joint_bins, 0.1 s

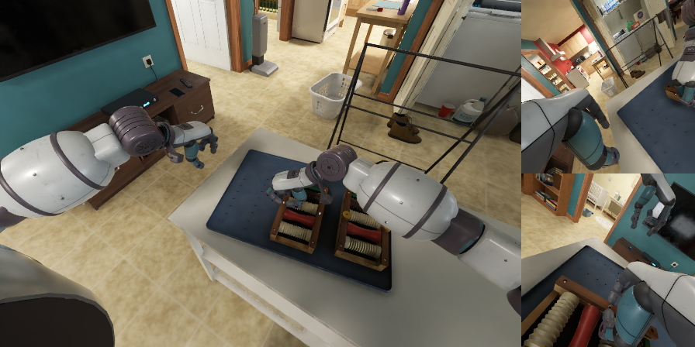R joints 75 28 -77 98 77 -56 -28, 590 106 829, -2 1 -100, 0 100 1, 4, tips 25 40 133, 27 74 135, 9 56 78. L joints 12 63 0 129 43 -58 28, 584 372 962, 18 -2 -98, -97 17 -18, 26, tips 21 -26 154, 22 -90 155, 9 -54 93. Torso joints 506. Camera 170 28 1472, 61 23 -76, 36 -93 0

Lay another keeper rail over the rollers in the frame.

128 128 128 128 128 128 128 0 128 128 128 128 128 128 128 128 128 128 128 128 128 128 128 128 55 128 128 128 128 128 128 128 128 128 128
